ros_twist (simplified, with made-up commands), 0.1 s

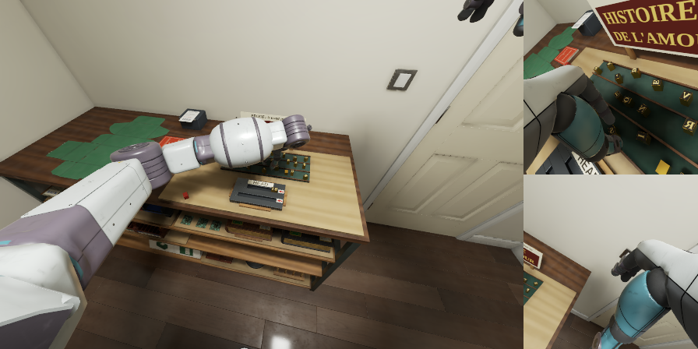R 630 -289 583, 0 0 -100, 100 0 0, 119, tips 21 -14 152, 30 130 154, 6 130 155. L 721 105 75, 1 -1 -100, -47 -88 0, 10, tips 21 -37 153, 23 -80 155, 8 -54 93. Base. Head 12 47. Camera 153 16 626, 66 14 -74, 20 -98 0

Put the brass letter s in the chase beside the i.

right_twist: {linear: {x: 0.000, y: 0.000, z: 0.000}, angular: {x: 0.00, y: 0.00, z: 0.00}}
right_gripper: {position: 0.119}
right_thumb: {thumb_x: 0.000, thumb_y: 0.000, thumb_z: 0.000}
right_index: {index_x: 0.000, index_y: 0.000, index_z: 0.000}
right_middle: {middle_x: 0.000, middle_y: 0.000, middle_z: 0.000}
left_twist: {linear: {x: -0.012, y: 0.052, z: -0.027}, angular: {x: 0.00, y: 0.00, z: 0.00}}
left_gripper: {position: 0.009}
left_thumb: {thumb_x: 0.000, thumb_y: 0.000, thumb_z: 0.000}
left_index: {index_x: 0.000, index_y: 0.000, index_z: 0.000}
left_middle: {middle_x: 0.000, middle_y: 0.000, middle_z: 0.000}
cmd_vel: {linear: {x: 0.000, y: 0.000}, angular: {z: 0.00}}
head: {pan: 0.00, tilt: 0.00}
